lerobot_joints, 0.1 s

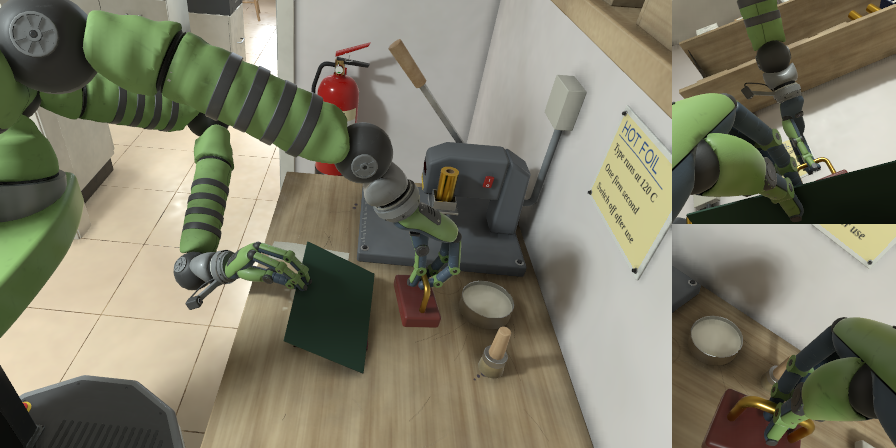R joints -46 72 -51 66 29 28 5, 808 39 180, 0 0 -100, 100 3 0, 0, tips 14 33 147, 23 47 144, 6 47 144. L joints 49 92 34 118 -71 -87 -59, 613 87 89, 95 -26 -17, -16 5 -99, 1, tips 14 -33 146, 23 -48 143, 6 -49 144. Torso joints 578. Camera 699 -540 722, -4 79 -61, 100 9 5
{"right_j1.pos": -46.5, "right_j2.pos": 71.9, "right_j3.pos": -51.2, "right_j4.pos": 65.9, "right_j5.pos": 29.0, "right_j6.pos": 28.0, "right_j7.pos": 4.9, "right_grip.pos": 0, "right_thumb_x.pos": 13.9, "right_thumb_y.pos": 32.9, "right_thumb_z.pos": 146.6, "right_index_x.pos": 22.7, "right_index_y.pos": 47.1, "right_index_z.pos": 144.4, "right_middle_x.pos": 5.7, "right_middle_y.pos": 47.4, "right_middle_z.pos": 143.8, "left_j1.pos": 49.1, "left_j2.pos": 92.5, "left_j3.pos": 33.8, "left_j4.pos": 117.9, "left_j5.pos": -71.3, "left_j6.pos": -87.0, "left_j7.pos": -59.3, "left_grip.pos": 0, "left_thumb_x.pos": 13.8, "left_thumb_y.pos": -32.8, "left_thumb_z.pos": 146.1, "left_index_x.pos": 23.2, "left_index_y.pos": -48.0, "left_index_z.pos": 143.4, "left_middle_x.pos": 6.4, "left_middle_y.pos": -48.8, "left_middle_z.pos": 144.3, "t1.pos": 578.2}

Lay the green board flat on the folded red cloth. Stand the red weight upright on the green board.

{"right_j1.pos": -46.6, "right_j2.pos": 71.7, "right_j3.pos": -51.3, "right_j4.pos": 65.9, "right_j5.pos": 29.0, "right_j6.pos": 28.1, "right_j7.pos": 4.9, "right_grip.pos": 0, "right_thumb_x.pos": 16.9, "right_thumb_y.pos": 49.8, "right_thumb_z.pos": 145.0, "right_index_x.pos": 19.1, "right_index_y.pos": 31.6, "right_index_z.pos": 137.2, "right_middle_x.pos": 5.8, "right_middle_y.pos": 40.8, "right_middle_z.pos": 139.9, "left_j1.pos": 49.8, "left_j2.pos": 93.4, "left_j3.pos": 31.6, "left_j4.pos": 118.9, "left_j5.pos": -66.2, "left_j6.pos": -84.7, "left_j7.pos": -60.6, "left_grip.pos": 2, "left_thumb_x.pos": 13.8, "left_thumb_y.pos": -31.3, "left_thumb_z.pos": 146.1, "left_index_x.pos": 22.8, "left_index_y.pos": -48.4, "left_index_z.pos": 143.2, "left_middle_x.pos": 6.3, "left_middle_y.pos": -49.3, "left_middle_z.pos": 144.0, "t1.pos": 578.6}
